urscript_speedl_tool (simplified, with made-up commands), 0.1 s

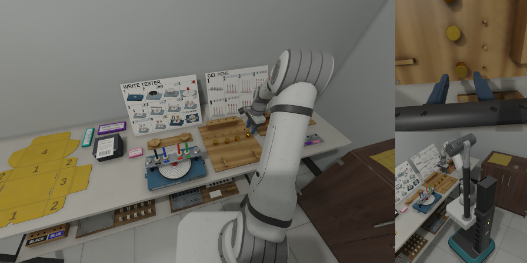R 298 623 592, 0 100 -1, -27 1 96, 42. Base. Camera 1544, 0 74 68, 100 0 0

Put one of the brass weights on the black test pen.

speedl(in_tool([-0.001, 0.001, 0.030, 0.00, 0.00, 0.00]), a=5)
rq_move(157)
set_base([0.000, 0.000, 0.00])
